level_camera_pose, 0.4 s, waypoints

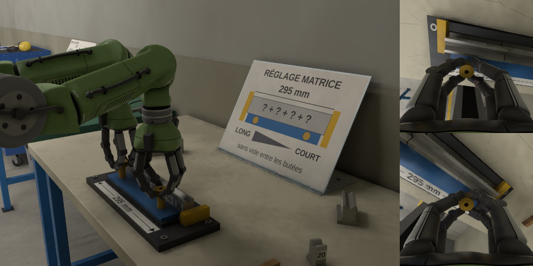R -86 362 783, 0 100 0, 95 0 -32, 4, tips 18 -10 147, 18 10 147, -18 12 146, -18 -10 147. L -200 363 948, 0 100 0, 68 0 -73, 8, tips 18 14 147, 18 -10 147, -18 -9 148, -18 9 147. Base. Camera 441, 0 29 96, 100 1 0
R478591446500600500595500468004t500500500i500500500m500500500r500500500 L450591487500600500568500427008t500500500i500500500m500500500r500500500 B500500500

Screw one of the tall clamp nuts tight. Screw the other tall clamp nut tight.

R478591446500600500566500425000t500508498i500491498m500491499r500508498 L450591487500600500523500403000t500489496i500514494m500516493r500485493
